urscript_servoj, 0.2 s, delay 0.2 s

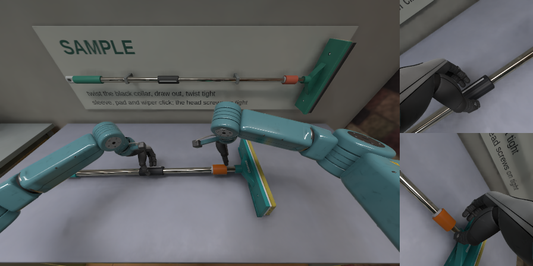R joints 85 23 -78 106 53 -106 70, 484 -93 130, -24 -22 -95, 97 -2 -24, 39, tips 15 20 124, 21 74 125, 4 74 125. L joints 55 48 -51 107 59 -81 52, 489 206 56, -33 -22 -92, -94 2 34, 45, tips 15 -17 125, 21 -77 125, 4 -77 125. Torso joints 268. Base. Head 0 41. Camera 168 0 531, 75 0 -66, 0 -100 0
servoj([1.4771, 0.3928, -1.3540, 1.8503, 0.9219, -1.8544, 1.2286]) # right
rq_move(150) # right
set_thumb([0.015, 0.020, 0.124]) # right
set_index([0.021, 0.074, 0.125]) # right
set_middle([0.004, 0.074, 0.125]) # right
servoj([0.9642, 0.8362, -0.8942, 1.8693, 1.0277, -1.4057, 0.9058]) # left
rq_move(134) # left
set_thumb([0.015, -0.017, 0.125]) # left
set_index([0.021, -0.077, 0.125]) # left
set_middle([0.004, -0.077, 0.125]) # left
set_torso([0.268])
set_base([0.000, 0.000, 0.0000])
set_head([0.0012, 0.7202])

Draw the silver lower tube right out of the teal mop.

set_thumb([0.015, 0.019, 0.124]) # right
servoj([0.9467, 0.8267, -0.9044, 1.8550, 1.0194, -1.3951, 0.9041]) # left
rq_move(171) # left
set_thumb([0.016, -0.024, 0.125]) # left
set_index([0.021, -0.070, 0.125]) # left
set_middle([0.004, -0.069, 0.125]) # left
